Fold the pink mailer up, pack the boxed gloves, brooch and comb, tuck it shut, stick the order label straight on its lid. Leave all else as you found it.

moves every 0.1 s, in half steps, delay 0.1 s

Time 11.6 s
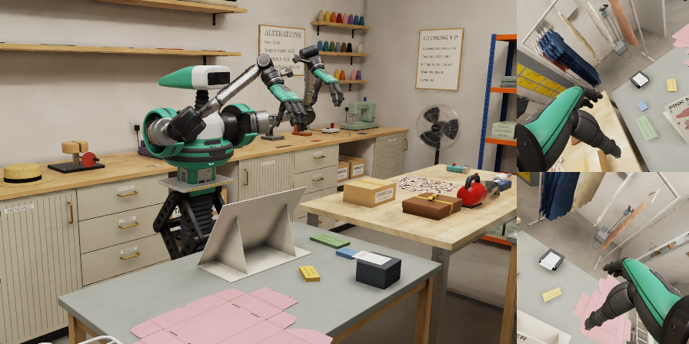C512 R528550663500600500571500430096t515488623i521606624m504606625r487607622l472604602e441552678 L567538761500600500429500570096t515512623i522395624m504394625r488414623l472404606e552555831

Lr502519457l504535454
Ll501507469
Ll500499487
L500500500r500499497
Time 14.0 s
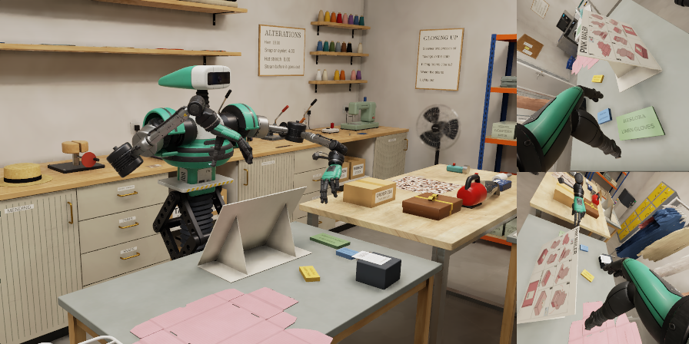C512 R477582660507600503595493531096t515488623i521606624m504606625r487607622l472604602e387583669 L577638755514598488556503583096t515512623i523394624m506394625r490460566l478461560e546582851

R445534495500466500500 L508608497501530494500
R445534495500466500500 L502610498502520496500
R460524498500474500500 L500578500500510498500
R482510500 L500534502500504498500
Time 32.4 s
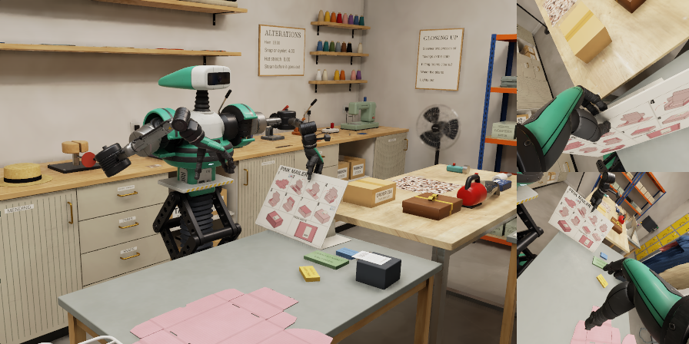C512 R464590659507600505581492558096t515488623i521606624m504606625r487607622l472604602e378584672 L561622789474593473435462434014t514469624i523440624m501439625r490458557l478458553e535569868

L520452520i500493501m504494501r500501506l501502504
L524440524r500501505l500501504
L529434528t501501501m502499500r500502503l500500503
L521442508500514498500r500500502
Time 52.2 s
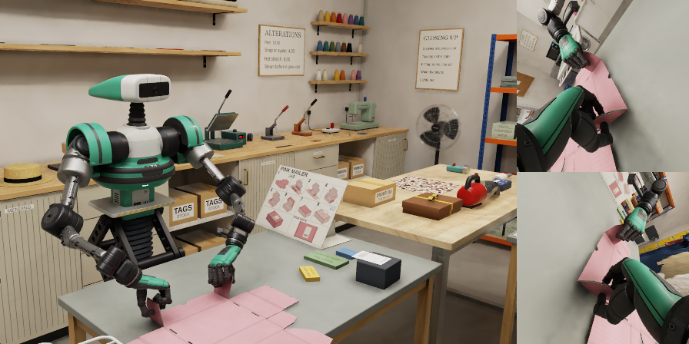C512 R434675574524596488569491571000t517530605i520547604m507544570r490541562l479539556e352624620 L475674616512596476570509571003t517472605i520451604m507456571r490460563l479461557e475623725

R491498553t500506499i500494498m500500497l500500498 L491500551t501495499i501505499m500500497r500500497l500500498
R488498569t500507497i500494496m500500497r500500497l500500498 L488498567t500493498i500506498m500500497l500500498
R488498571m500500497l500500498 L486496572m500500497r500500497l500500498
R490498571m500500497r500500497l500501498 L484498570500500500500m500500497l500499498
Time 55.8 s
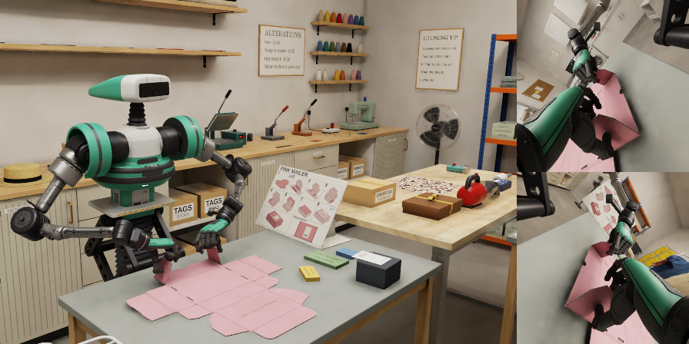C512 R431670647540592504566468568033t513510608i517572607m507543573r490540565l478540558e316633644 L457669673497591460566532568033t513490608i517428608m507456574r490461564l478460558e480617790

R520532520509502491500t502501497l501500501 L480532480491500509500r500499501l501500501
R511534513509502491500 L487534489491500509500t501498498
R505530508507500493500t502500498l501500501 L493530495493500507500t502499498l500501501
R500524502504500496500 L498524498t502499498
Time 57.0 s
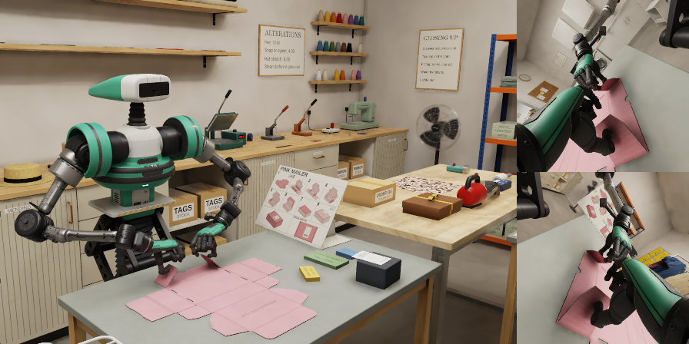C512 R433670649542590506566465567028t517514607i517573607m507543574r490540566l479540559e318635647 L455669671495590457565535567028t516485607i517428608m507456574r490460566l479461560e478620788

R465430463483500516500 L535430535517500484500t500500501
R476454476t500501499 L524454524511500491500t500499500
R491484493496498504500t500503499 L509482509t500498499
R500500500t501504499 Lt500497499
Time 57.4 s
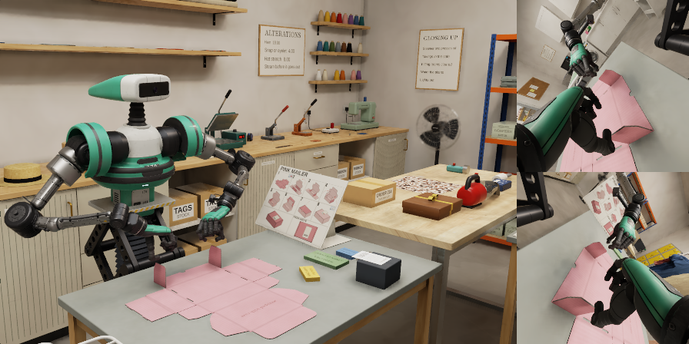C512 R427659643535594497568477569027t516515607i517573607m507543574r490540566l479540559e314628638 L460658678504594466568522570027t516485607i517428608m507456574r490460566l479461560e484609792

Rt501504499 Lt500496499
Rt501504500 Lt500496500
hold
Rt500501500
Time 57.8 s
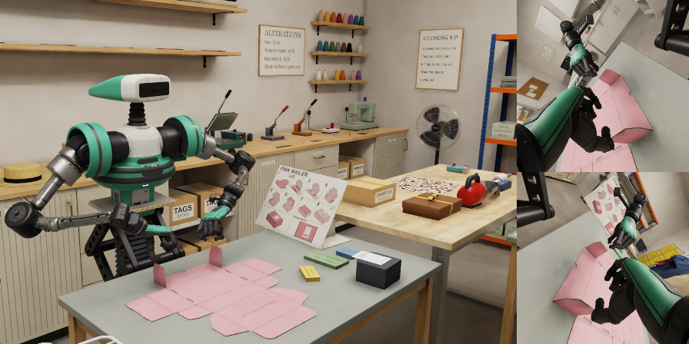C512 R427659643534594497568477570023t517520606i517573607m507543574r490540566l479540559e314628638 L461658677504594466568522570023t516480607i517428608m507456574r490460566l479461560e484609792

hold
hold
R518498456500500504500 L543500482504500498500
R534498415499500508500e559512468 L585500466508502497500
R545496394497500510500 L609498458510502497500
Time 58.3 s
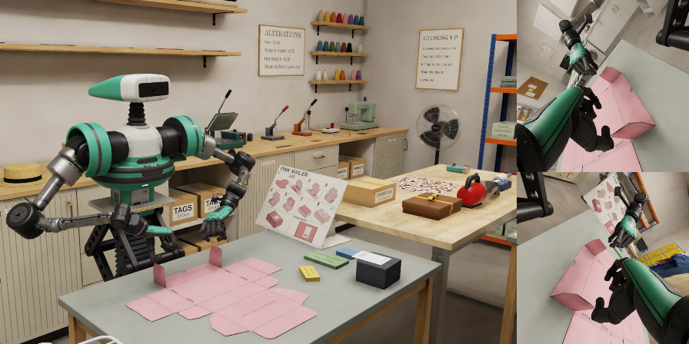C512 R429659638533594497568479570022t517521606i517573607m507543574r490540566l479540559e316628637 L466658676505594468568521570022t516479607i517428608m507456574r490460566l479461560e484610791

R547500393495500511500 L609500458512500497500
R545502396495500511500 L605504460510500497500
R541510400497500508500 L601512463508500497500e516510432
R539524402499500506500 L599524465506500497500
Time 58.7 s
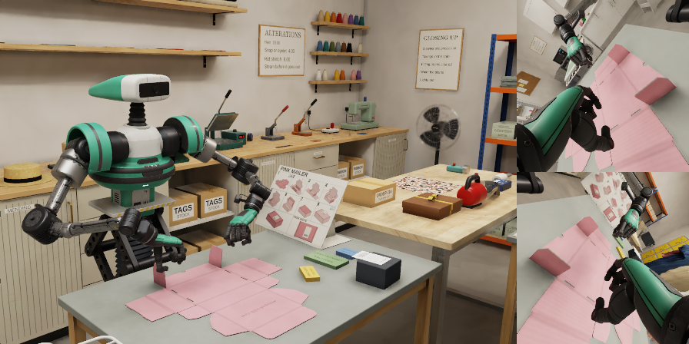C512 R438659616525597495569485571022t517521606i517573607m507543574r490540566l479540559e333629628 L488659667505596474569515571022t516479607i517428608m507456574r490460566l479461560e487614778

R537536404500500504500 L599536463506500499500
R538544406500500504500 L597546465
R536548412 L589550468504500500500
R528550435498500502500 L568552476
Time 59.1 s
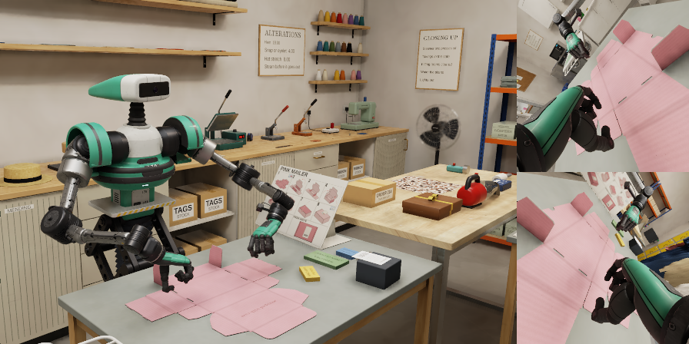C512 R446667596522597497569487571022t517521606i517573607m507543574r490540566l479540559e350627624 L509666660504597478570513571022t516479607i517428608m507456574r490460566l479461560e489617762

R518552460 L543552482502500498500
R510552483 L517552490502500498500
R504550496 L502550496
R500532502 L498532500
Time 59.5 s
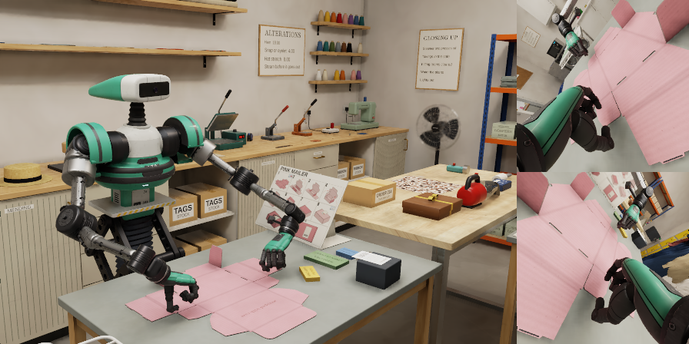C512 R450678589521598497569487571022t517521606i517573607m507543574r490540566l479540559e362625623 L516677656504598479570513570022t516479607i517428608m507456574r490460566l479461560e488618748

hold
hold
hold
R500500500 L500502500
R500506500 L498508498
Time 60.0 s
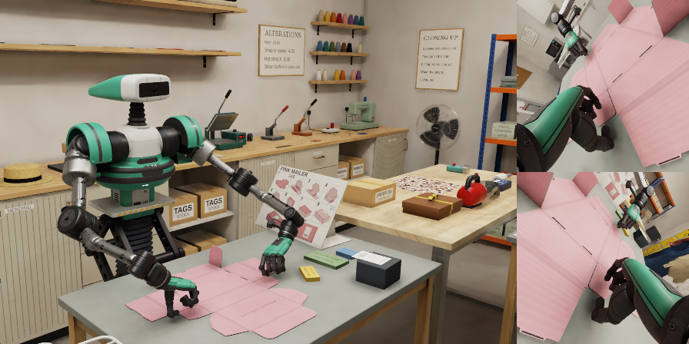C512 R450681589521598496569488571022t517521606i517573607m507543574r490540566l479540559e362626624 L516680656504598479570512571022t516479607i517428608m507456574r490460566l479461560e487619747

R500512502 L495512494
R500516502 L496514496
R500514500 L498514498
R500508500
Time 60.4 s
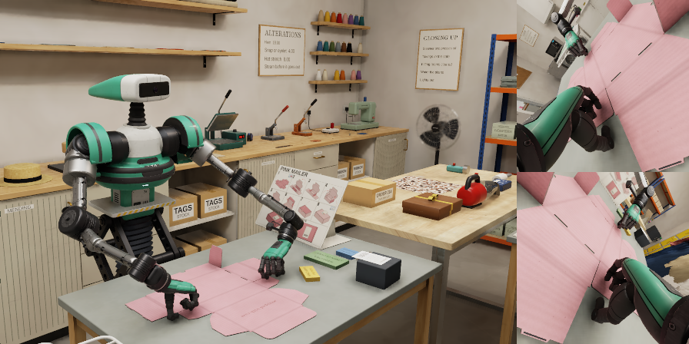C512 R450684589521598496569488571022t517521606i517573607m507543574r490540566l479540559e363626624 L516683655504598479570512571022t516479607i517428608m507456574r490460566l479461560e486620746

L500504500
hold
Lt501500500
hold
R500502500t500500501
R500504500
L498504500t500500501
Rt500500501
hold
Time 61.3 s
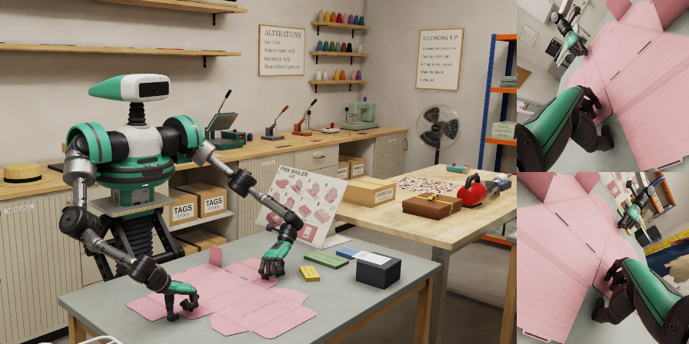C512 R450684589521598496570488571022t516521606i517573607m507543574r490540566l479540559e363626624 L516683655505598479570512571022t516479606i517428608m507456574r490460566l479461560e486620745

R500504500502502500500
Lt501500501
hold
hold
R504506504 L493504495
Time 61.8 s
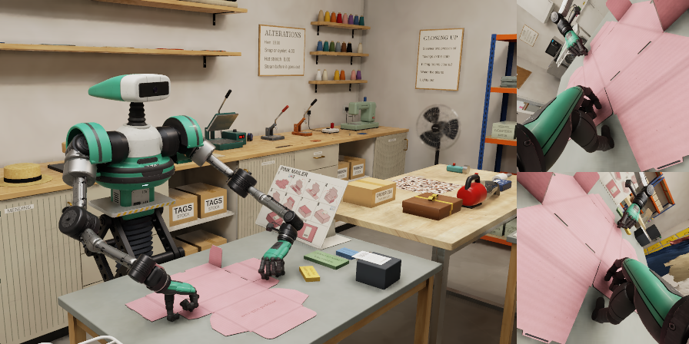C512 R450684589521598496570488570022t516521606i517573607m507543574r490540566l479540559e363626624 L516683655505598479570512571022t516479606i517428608m507456574r490460566l479461560e486620746

R509506509500498500500 L489504491
R513506513 L487506487
R513504513 L489506487
R513504513502500500500t501500501 L489506487500502502500t500500501
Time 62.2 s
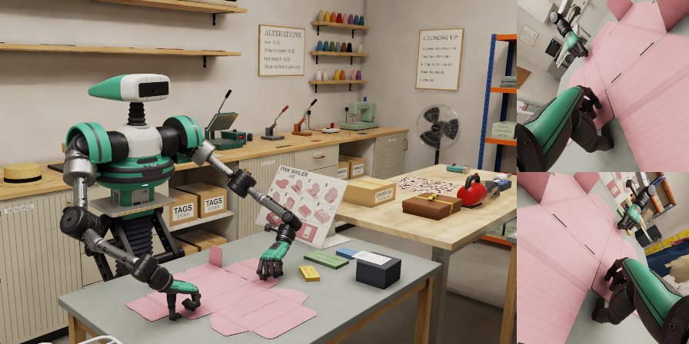C512 R451684591521598496570488571022t516521606i517573607m507543574r490540566l479540559e364626625 L514683653505598479570512571022t517479606i517428608m507456574r490460566l479461560e485620745

R513506511 L489506489
R509506507 L491506493
R507506507
hold
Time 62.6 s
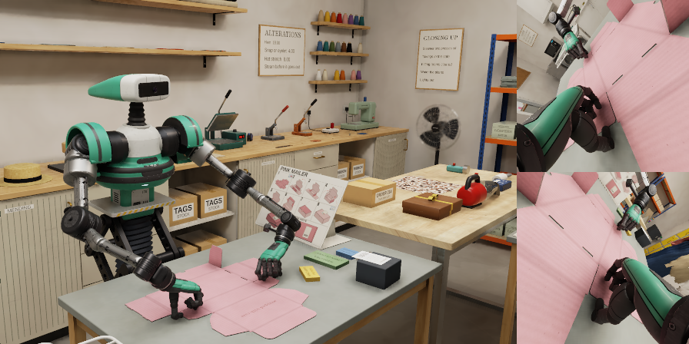C512 R453684592521598496570488570024t517519607i517573607m507543574r490540566l479540559e365626625 L513683652505598480570511570023t517480607i517428608m507456574r490460566l479461560e485620744

Rt501502500
Rt501503499 L493506495t500498500
R507502505500498502500 L493502495502500500500
R507498505498498504500 L493498495504500498500t500497500
R507494507496500504500t501504499 L495492494504500498500
R507488507494500505500t500505499 L495488494504500496500t501496499
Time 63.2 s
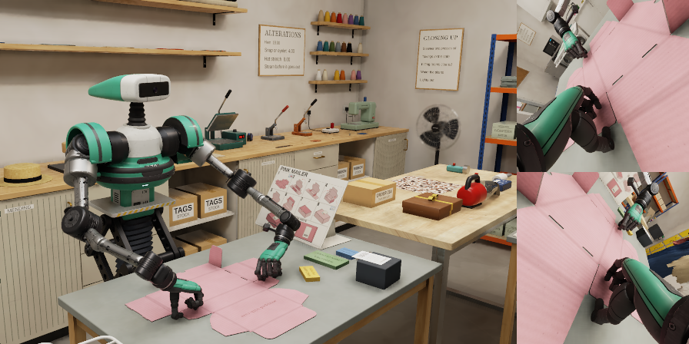C512 R453684592519598495570490571024t517519607i517573607m507543574r490540566l479540559e365626625 L513683652506598481570510571024t516481608i517428608m507456574r490460566l479461560e485620744

R505484508494500505500 L493484495504502496500t501495498
R507482507494498505500 L491482493505502493500
R507480509494498505500t499506498 L491478491t500494497
R511474509 L489476489504500498500t500493497
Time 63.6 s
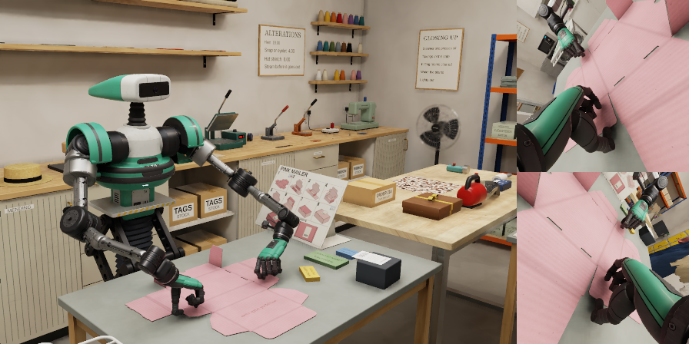C512 R453682592515598491570496571024t517519607i517573607m507543574r490540566l479540559e364626624 L513680652509598485570504571025t517482608i517428608m507456574r490460566l479461560e486619745

R513470513502500500500t499507497 L487472487500500502500
R515468515506500495500 L482468484494500505500t499492497
R518468518509500491500t500508497 L480468480491500509500t499492497
R518474516511498489500 L482474484491502511500t499492497
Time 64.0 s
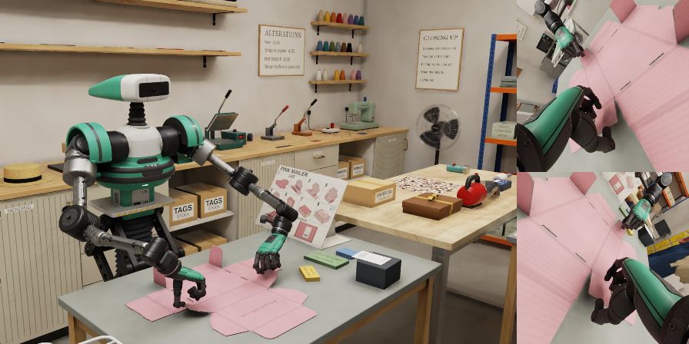C512 R454676593515598491571496571024t517519606i517573607m507543574r490540566l479540559e364625623 L511674651510598485570504571024t517481607i517428608m507456574r490460566l479461560e487618745

R500482500509498491500 L500482500491502511500t500492498
R480496478509498493500t501506499 L522496520493500509500
R469528467507500493500t500501500 L533528533493500507500t500498500
R471556470507500493500t500496502 L527558532493500507500t500504502
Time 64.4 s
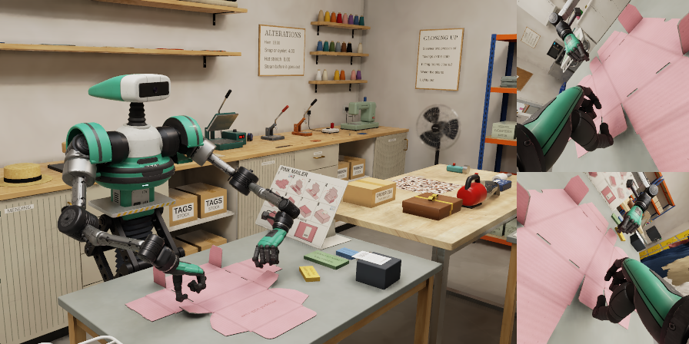C512 R454672593521598497569487571017t517526604i517573607m507543574r490540566l479540559e363625623 L512670651503598479570513570016t517473604i517428608m507456574r490460566l479461560e487618747

R485560487t500495502 L511562515t500506502
R502542502 L498544498
R520520518 L482518480t500502501
R529502530 L471502470
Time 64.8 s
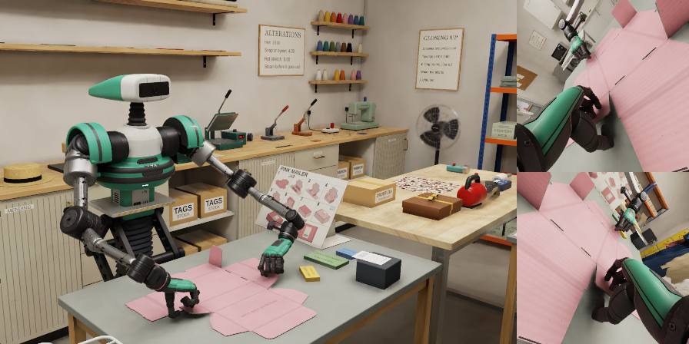C512 R451682590524597501569482570021t517522606i517572607m507543574r490540566l479540559e365626624 L514681654500597475569518570021t517478606i517428608m507456574r490460566l479461560e485621745

R531482533500500498500 L467484469498500500500e501498494
R527470530502500496500 L471470472496500502500e504496502
R525462528504500496500 L476460474496500504500
R525460528504500496500 L474460474496500504500
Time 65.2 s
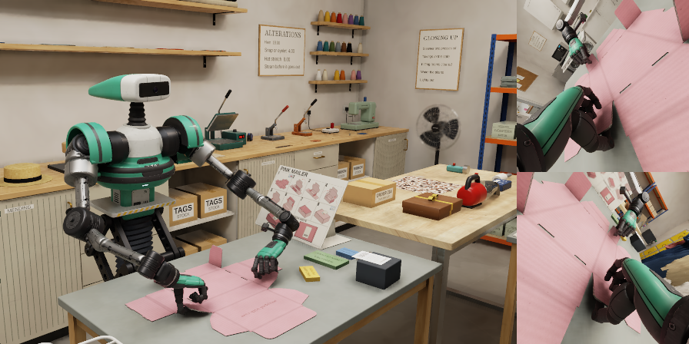C512 R457680596525597501569481570022t517521606i517572607m507543574r490540566l479540559e366627626 L509679648499597474569519570022t517479607i517428608m507456574r490460566l479461560e485621744

R529462530506500495500 L471462470494500505500
R533470533507500493500 L467470467495500507500
R535478535509500491500 L465480463493500509500
R535488535509500491500 L465488463491500509500
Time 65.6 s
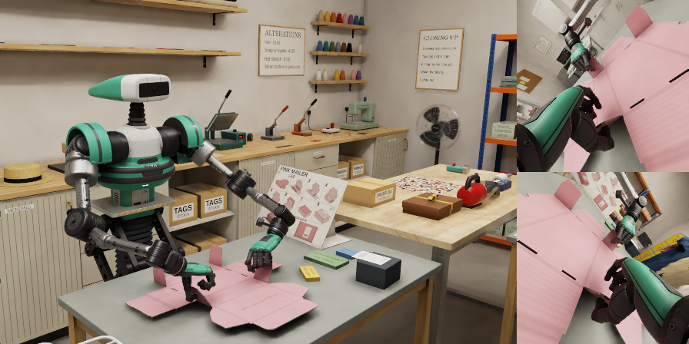C512 R463673602529596505568476569022t517521607i517572607m507543574r490540566l479540559e367628627 L503671642496596472568524569022t517479607i517428608m507456574r490460566l479461560e485621743

R535500537509500491500l500499500 L463500465489500511500t500499499
R538508541511500489500 L458508462487500511500r500501500
R534520537513500487500t498509495 L463520465487500511500t498491494
R520532520511500489500t499504497 L480532480489500511500t499496497
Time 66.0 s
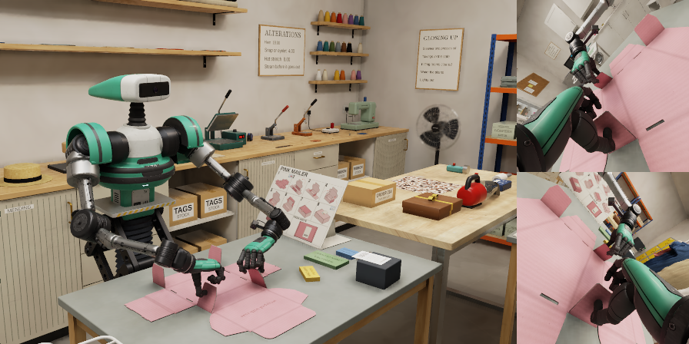C512 R470672610534593511566468568024t517519608i517572607m507544575r490540566l479539559e371630630 L495670634489593465567533567024t517481607i517428608m507456574r490459566l479461560e481623739

R511534513509500491500 L489534489491500509500t500497498
R507530505507500491500t500502499 L493532495493500507500
R502524502 L498524498t500500501
R500518502t500499501 L498516500
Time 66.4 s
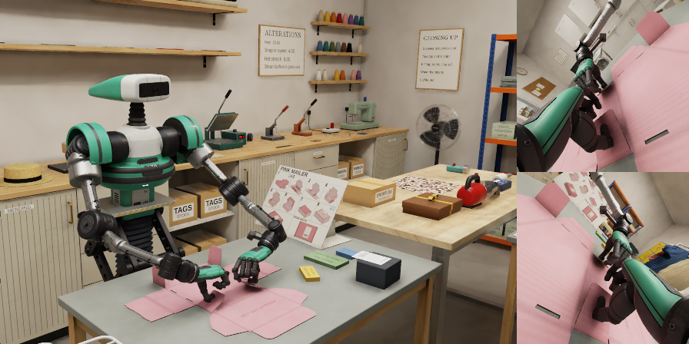C512 R474678613541590517564458565019t516524604i517572607m507543574r490540566l479539559e375631633 L492677631483590459564542564019t516476604i517428608m507456574r490460566l479461560e477626734

L500510502t500501502
R498502500t501498501 L502502502t501502501
R498484496498500504500t501498501 L504484502502500498500t501503501
R495462492495500507500t502497501 L506460503506500495500t501503501
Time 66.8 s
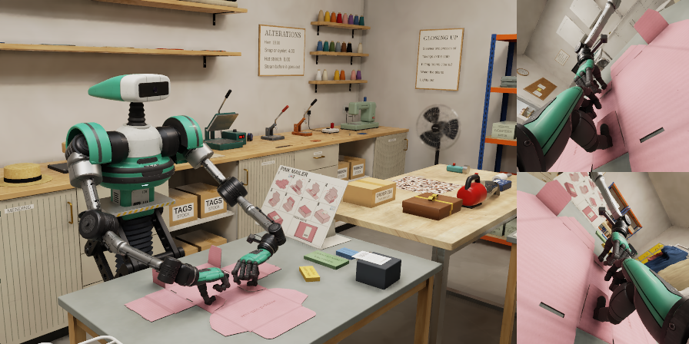C512 R474680613542589517563458565020t515523605i517572607m507543574r490540566l479539559e375631634 L492678631483589458564542564019t516476605i517428608m507456574r490460566l479461560e477626733

R487442487489500509500t501498501e472490476 L513442513511500491500t501502501e531478531
R476436480485500513500t500498501 L522434524515500487500e539470535
R467428469485500515500t500500501 L531428533517500484500e539464535
R465430463485500515500 L535430535515500485500e535464531
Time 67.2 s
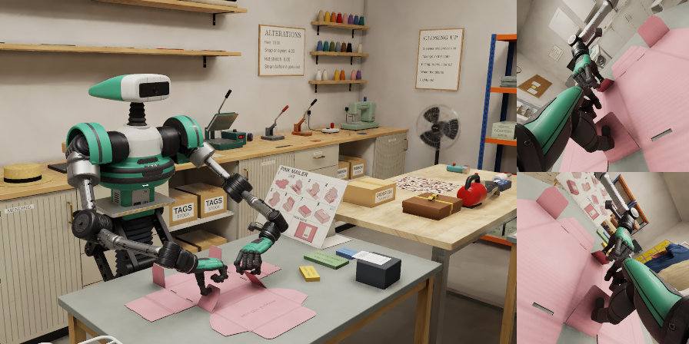C512 R471670610535593510566467568022t517521606i517572607m507543574r490540566l479539559e370629629 L495668634489593465567533567022t517479607i517428608m507456574r490460566l479461560e482622739

R476452474491500511500t500501500 L526452524509500491500t499500500
L509484511
hold
hold
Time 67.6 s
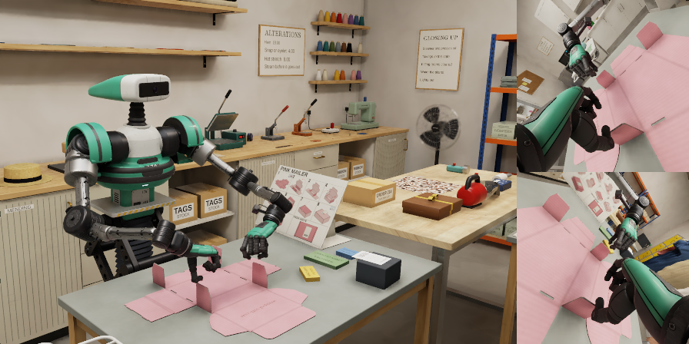C512 R466660605528596504568477570022t517521607i517572607m507543574r490540566l479539559e367626625 L500659639496596472568523569022t517479607i517428608m507456574r490460566l479461560e487618743

hold
hold
R492498499 L501498508502500500500
R453498488499500506500 L510496545508502499500
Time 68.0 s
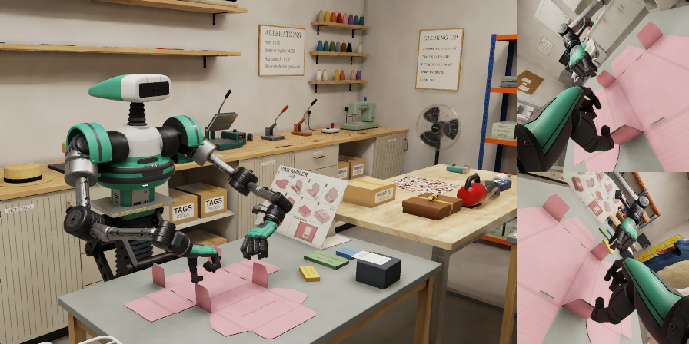C512 R466660605528596504568477570022t517521607i517572607m507543574r490540566l479539559e367626625 L500659639496596472568523569022t516479607i517428608m507456574r490460566l479461560e487618743

R410496478499500514500 L518496589512502499500
R387496474499498516500 L522496612514500501500
R385498474501498516500 L523500618516502501500
R387512474503498514500 L524512614514502503500
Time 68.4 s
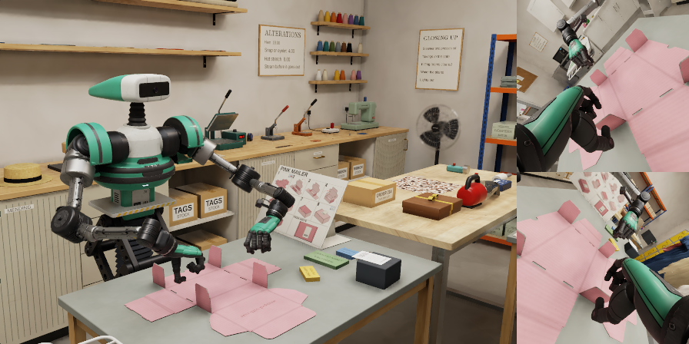C512 R450660601521598503569483570022t517521607i517572607m507543574r490540566l479539559e356626623 L503658654497598479569518570022t516479607i517428608m507456574r490460566l479461560e489616755

R391530472505498514500 L524528608512502505500
R395546473505498512500 L522544604513502507500e496488565
R401552475505498510500 L521554600511502507500
R422556481505498508500 L515558579507502505500
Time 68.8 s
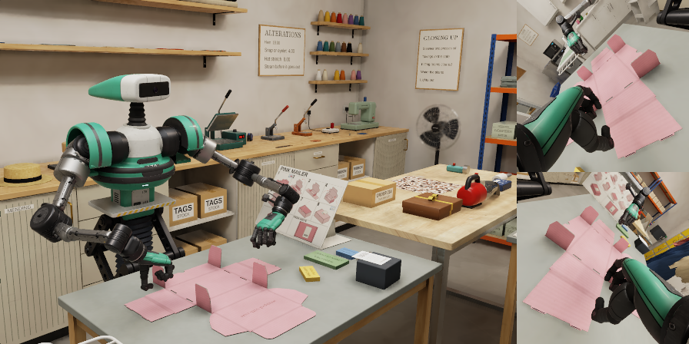C512 R427665596512599506570487570022t517521607i517572607m507543574r490540566l479539559e341625622 L508664678494599488570513571022t516479607i517428608m507456574r490460566l479461560e489614771

R447558489505498506500 L509558553504502504500
R476558496 L502556524
R496554500 L499552506502500500500
R502534504 L498534498
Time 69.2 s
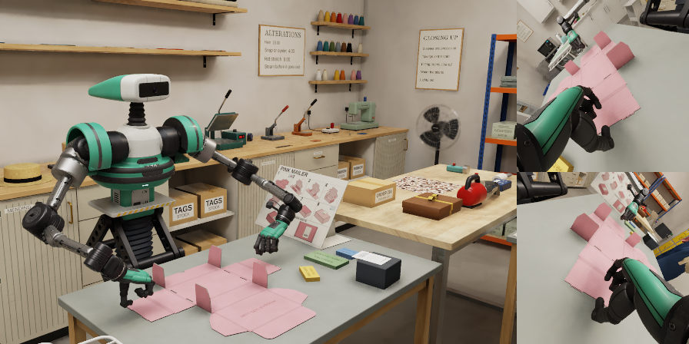C512 R415677593509599509570487571022t517521607i517572607m507543574r490540566l479539559e336626624 L510676690491599491570513570022t516479607i517428608m507456574r490460566l479461560e487615775

hold
L500500500
hold
R500502500
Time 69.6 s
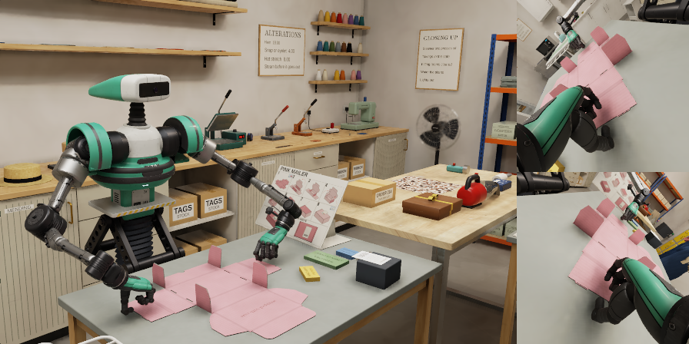C512 R415681593509599509570488571022t517521607i517572607m507543574r490540566l479539559e337627625 L510680690491599491570512570022t516479607i517428608m507456574r490460566l479461560e487617774

R502508500 L498506498
R504512500 L496514498
R504514500 L496516498
R502514500 L498512500
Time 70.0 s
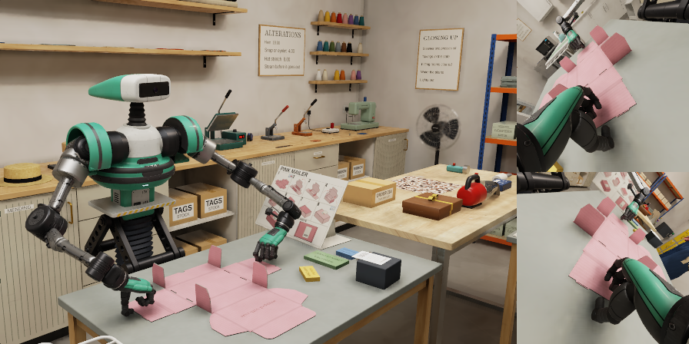C512 R416683593509599509570488571022t517521607i517572607m507543574r490540566l479539559e337627625 L509682689492599491570512570022t516479607i517428608m507456574r490460566l479461560e486617774

L500508500
R498504500
hold
Rt500499500
